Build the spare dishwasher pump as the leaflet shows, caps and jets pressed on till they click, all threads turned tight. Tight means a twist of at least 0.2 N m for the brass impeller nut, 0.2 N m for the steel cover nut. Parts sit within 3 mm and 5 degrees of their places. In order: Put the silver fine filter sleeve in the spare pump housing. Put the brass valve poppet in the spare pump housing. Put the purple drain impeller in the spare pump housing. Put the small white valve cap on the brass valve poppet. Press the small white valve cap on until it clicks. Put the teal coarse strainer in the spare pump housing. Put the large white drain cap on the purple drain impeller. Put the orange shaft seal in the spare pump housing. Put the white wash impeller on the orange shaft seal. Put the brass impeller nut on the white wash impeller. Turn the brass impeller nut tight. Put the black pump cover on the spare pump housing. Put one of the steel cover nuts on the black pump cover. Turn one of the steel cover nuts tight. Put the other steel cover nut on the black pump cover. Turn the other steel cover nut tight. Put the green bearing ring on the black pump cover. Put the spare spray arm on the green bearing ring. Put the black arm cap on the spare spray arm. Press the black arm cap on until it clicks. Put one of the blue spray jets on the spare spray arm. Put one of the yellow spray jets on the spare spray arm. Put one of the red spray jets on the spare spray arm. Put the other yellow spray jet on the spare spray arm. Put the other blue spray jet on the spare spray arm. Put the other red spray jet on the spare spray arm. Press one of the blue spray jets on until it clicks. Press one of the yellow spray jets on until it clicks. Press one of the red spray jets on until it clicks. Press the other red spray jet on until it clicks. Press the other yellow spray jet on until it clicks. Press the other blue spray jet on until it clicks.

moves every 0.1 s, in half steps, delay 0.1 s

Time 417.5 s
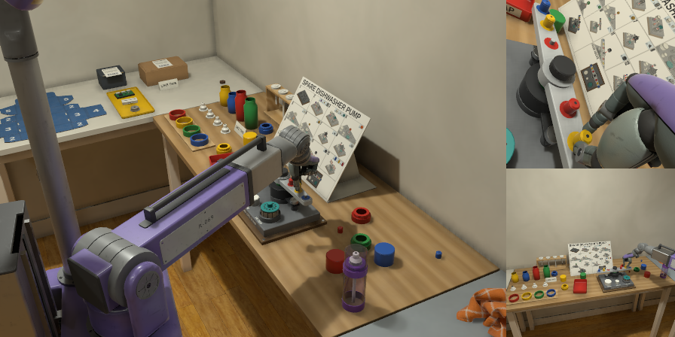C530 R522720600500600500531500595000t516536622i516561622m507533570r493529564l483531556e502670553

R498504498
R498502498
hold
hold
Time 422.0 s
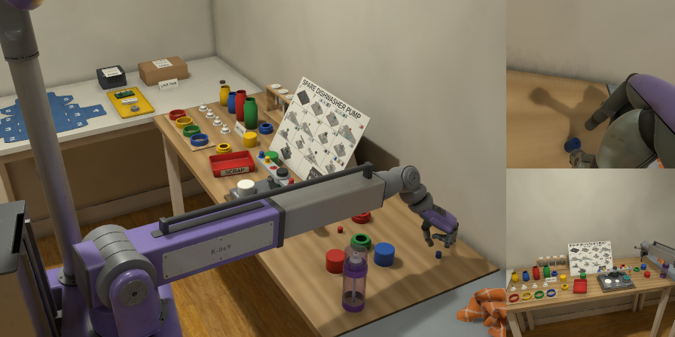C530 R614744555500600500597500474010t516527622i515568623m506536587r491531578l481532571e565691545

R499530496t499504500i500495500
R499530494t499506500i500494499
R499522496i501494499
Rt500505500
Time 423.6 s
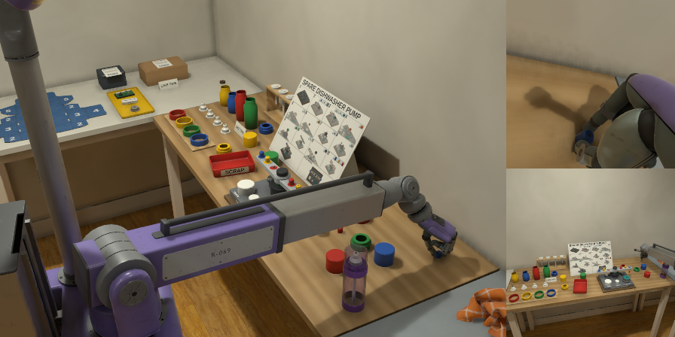C530 R614750554500600500597500474000t515537621i516562622m507533577r492529570l483530561e565696545

Rt501512497m500499496r500499496l500500497
hold
R496496497m500500497r500500497
hold
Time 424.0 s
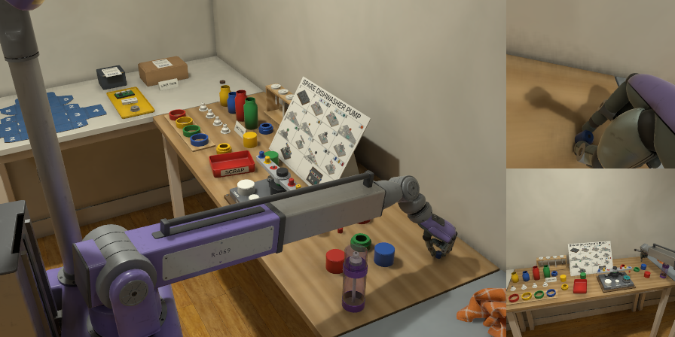C530 R614750554500600500597500474000t515537622i517562622m507532573r492528566l483530557e565696545

hold
Rt502512496m500501498r500501497
hold
R498492498
R498470498
R496444501
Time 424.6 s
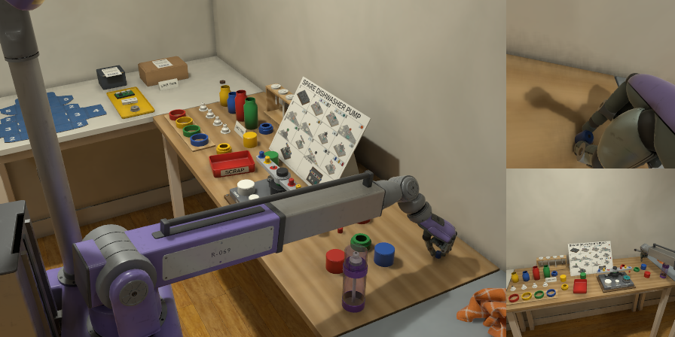C530 R614749554500600500597500474000t515537622i517562622m507533570r492529564l483530557e565695545

R484418519500502500500
R470406545
R452416574
R438436591t503512496i500491498
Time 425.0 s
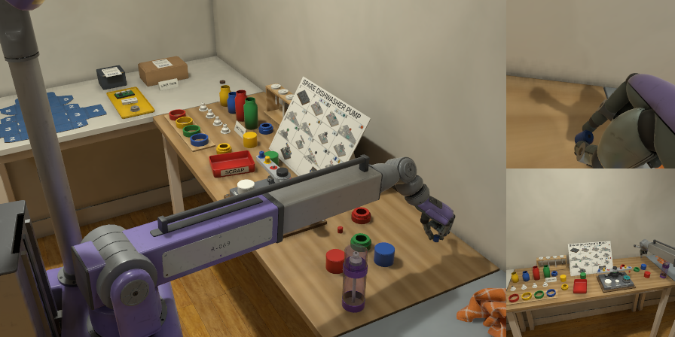C530 R610733561500600500596500473000t515537622i517562622m507533570r492529564l483530557e560680552

R424454601502502500500
R413464594
R398468577500502500500
R385470562
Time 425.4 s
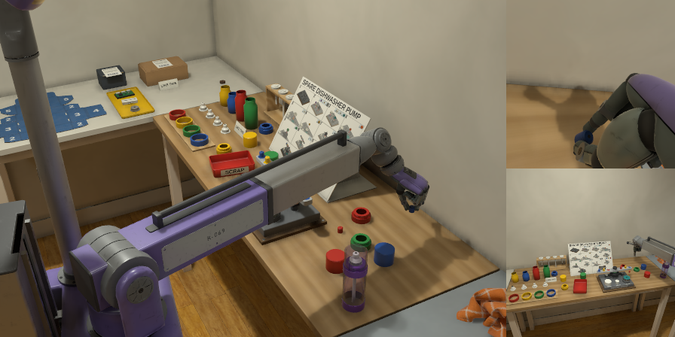C530 R594725580500600500596500472000t516537622i516562622m507533570r492529564l483530557e545674569

R375474543
R372474528
R368476517
R367478509502502502500
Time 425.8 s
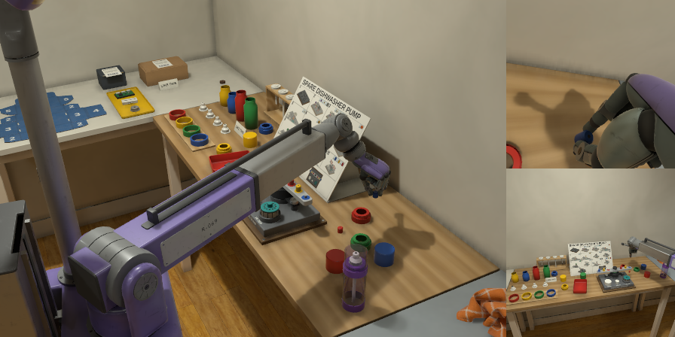C530 R569719589501600500596499472000t516537622i516562622m507533570r492529564l483530557e521669575

R367480503
R365480499500502502500
R372484498
R386490499
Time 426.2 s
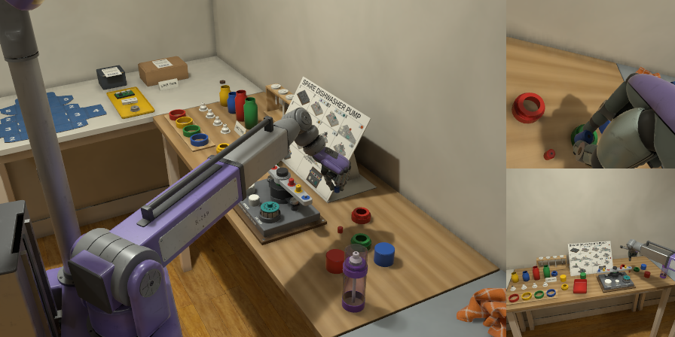C530 R542716591500600500596500471000t516537622i516562622m507533570r492529564l483530557e497667574

R415502499
R447512499500502502500
R476512499
hold
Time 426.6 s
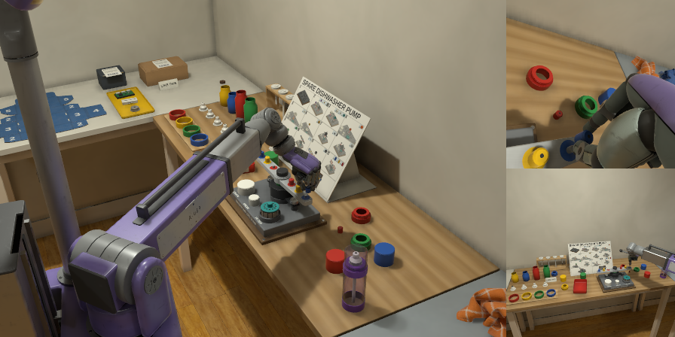C530 R526717591500600500595500470000t516537622i516562622m507533570r492529564l483530557e486668573

hold
hold
hold
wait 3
R500502498
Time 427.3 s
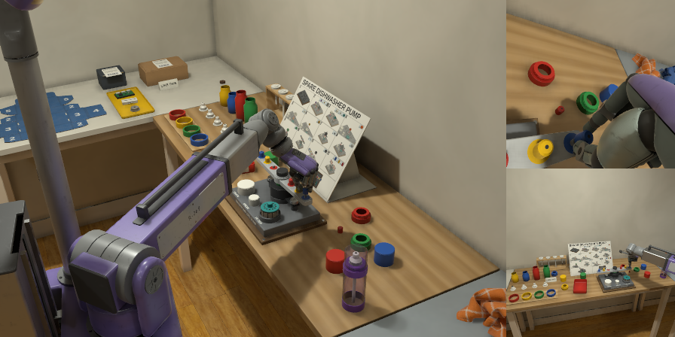C530 R526717591500600500595500470000t516537622i516562622m507533570r492529564l483530557e486668573

R502504500
R502506500t500512495
R500506498
R498504498
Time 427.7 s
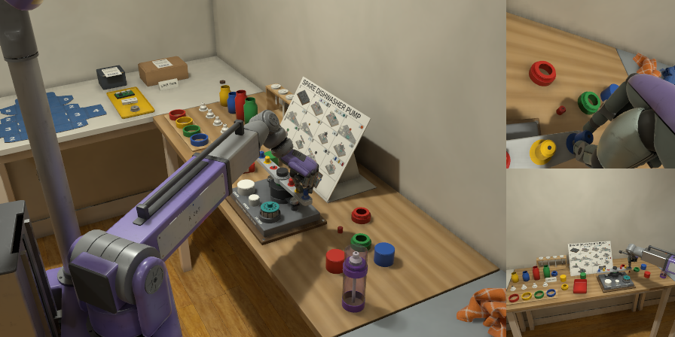C530 R526719591500600500595500470000t515537622i516562622m507533570r492529564l483530557e487669574

R500504498
R500504498
R500504498
R498504498
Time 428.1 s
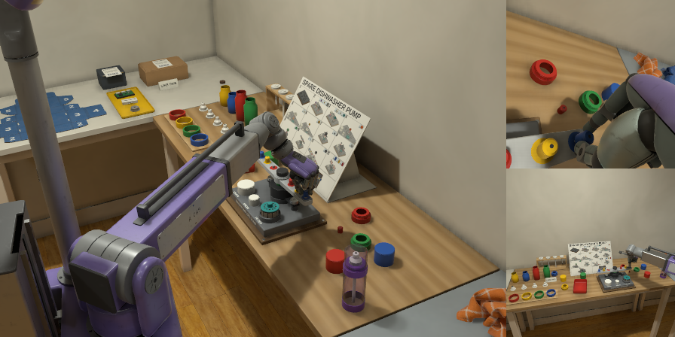C530 R526720591500600500595500470000t515537622i516562622m507533570r492529564l483530557e487670574

R498504498
R500504498
hold
hold
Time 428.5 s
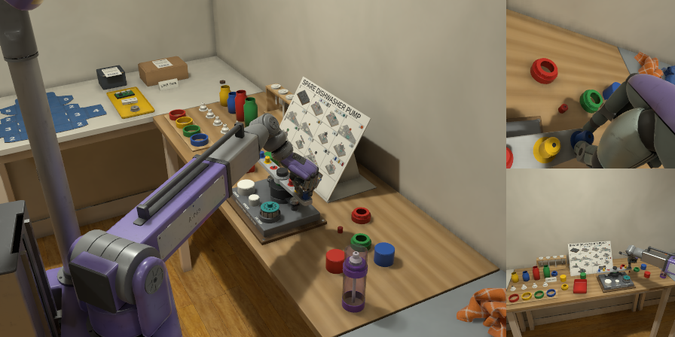C530 R526721591500600500595500470000t515537622i516562622m507533570r492529564l483530557e487671574

Rt502512496
hold
Rt502509497i501494499
Rt500503499i500498500r500500499
R498498498t499500500i500501500r500500499
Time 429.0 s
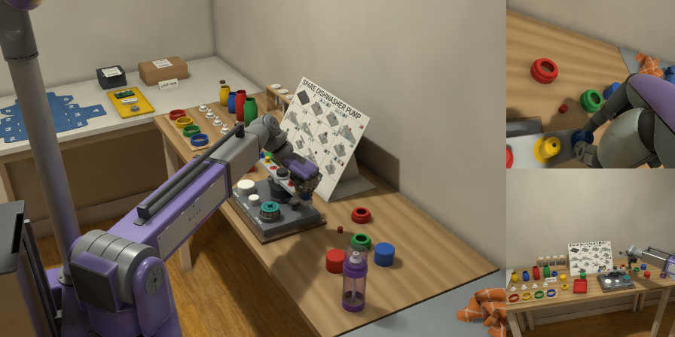C530 R526721591500600500595500470000t515537622i516562622m507533570r492529564l483530557e487671574

Rt500499500r499500500
Ri500501500r499500500
Rt500499499r500500499
Rt500497499i499503500r500500499
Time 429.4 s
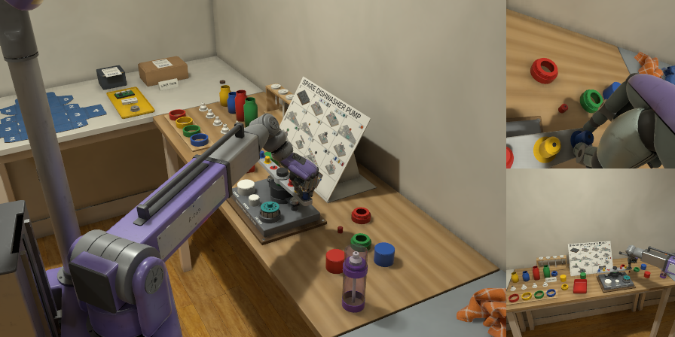C530 R526721591500600500595500470000t515535622i516563622m507533570r492529565l483530557e487671574

R500496498t500491500i499507501m500500504r500500503l500500503
Rt500493500i499506500m500501506r499501507l500500505
Ri500503500m500502511r499501505l500501510
Ri500499500m500501506
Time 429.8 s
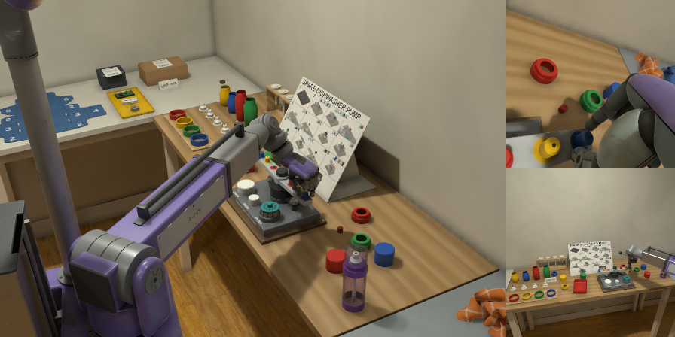C530 R526720591500600500595500470008t514528622i515569623m507533575r492529569l482530561e487671574

Ri500499500m500501503r500501503l500501503
R502488498500502500500m499501506r500501503l500501502
R506468499500504500500r500501503l500501502
R527460508500514500500r500501503
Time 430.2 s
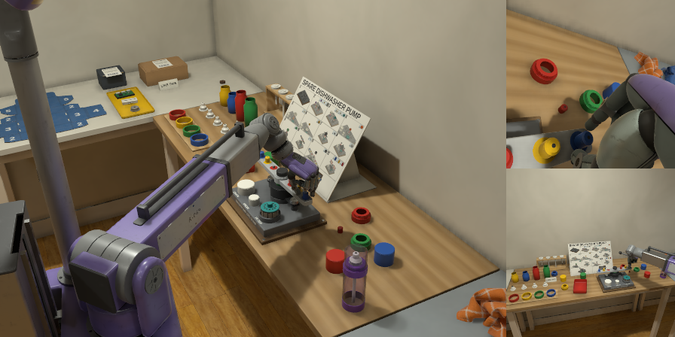C530 R527719591500600500595500469009t514527622i515568623m506535583r492531574l482531566e487668574

R556470518500530500500m500501503r500501503l500501502
R581486525500542500500l500501502
R594500522500548500500m500501501r500500502l500501504
R591514496500552498500
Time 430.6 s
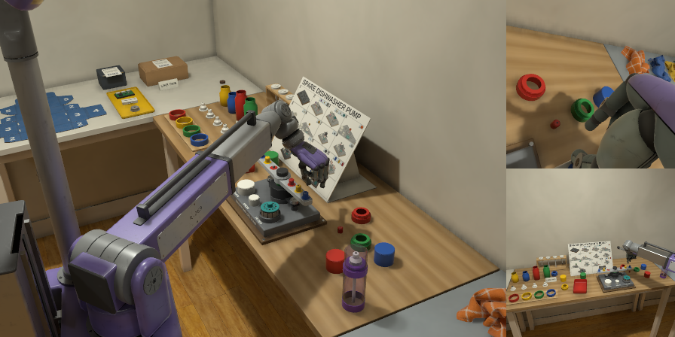C530 R538714595499600500586501449010t514527622i515568623m506536587r492532577l482532568e503665586

R571530462500552498500l500500501
R544550448500550500500l500500501
R520576463500550500500
R505588485500546500500
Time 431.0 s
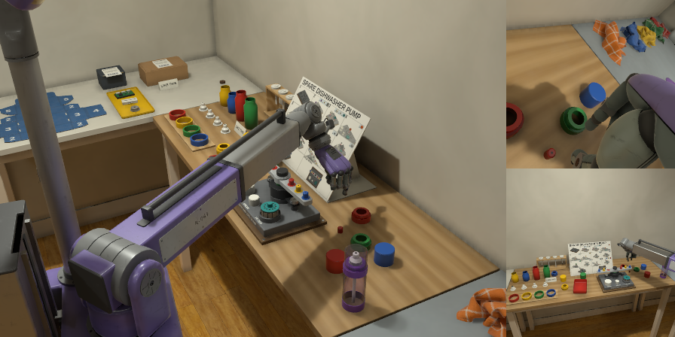C530 R552722589499600500562501422010t514527622i515568623m506536587r492531578l482533570e518674588

R501582494500538500500
R499568496500524500500
R498556498500510500500
R498540498
